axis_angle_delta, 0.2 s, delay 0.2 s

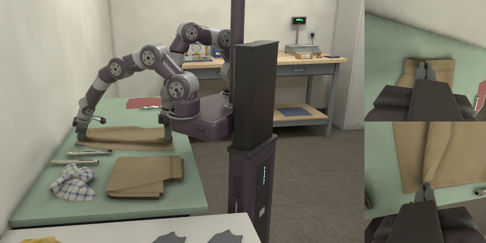R 268 63 196, 14 -6 -99, 75 -64 14, 7. L 643 294 187, 57 -11 -82, 55 -69 47, 7. Base. Camera -709 1112 759, 61 -72 -32, -77 -64 -2

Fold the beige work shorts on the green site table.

right position: -0.1 0.0 -0.2; rotation: 0.87 0.48 0.11 0.2; gripper: 0.8
left position: -0.2 0.2 -0.4; rotation: -0.04 0.16 0.99 0.1; gripper: 0.7
base: 0.0 0.0 0.0
